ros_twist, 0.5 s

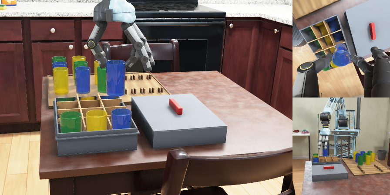R 810 -43 979, 4 0 -100, 100 1 4, 48, tips 0 -37 176, 30 97 176, 0 35 178, -30 96 176. Camera 1056 -1082 1247, -14 93 -33, 99 16 3

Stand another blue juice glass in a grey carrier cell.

twist: {linear: {x: 0.012, y: -0.029, z: -0.021}, angular: {x: 0.01, y: -0.02, z: 0.02}}
gripper: {position: 0.033}
thumb: {thumb_x: 0.000, thumb_y: 0.000, thumb_z: 0.000}
index: {index_x: 0.000, index_y: 0.000, index_z: 0.000}
middle: {middle_x: 0.000, middle_y: 0.000, middle_z: 0.000}
ring: {ring_x: 0.000, ring_y: 0.000, ring_z: 0.000}
